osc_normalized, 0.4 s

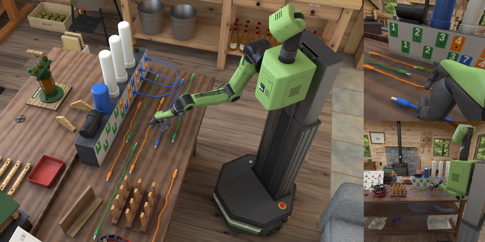R 551 -249 850, 37 25 -89, 76 -63 13, 9, tips 18 30 106, 18 64 108, 6 43 74, -10 40 66. Base. Camera 956 879 2345, -28 -58 -76, -90 43 0

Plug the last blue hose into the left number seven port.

[0.005, 0.024, -0.060, 0.018, 0.019, 0.000, 0.81, 0.000, 0.000, 0.000, 0.000, 0.000, 0.000, 0.000, 0.000, 0.000, 0.000, 0.000, 0.000, 0.000, 0.000, 0.000]
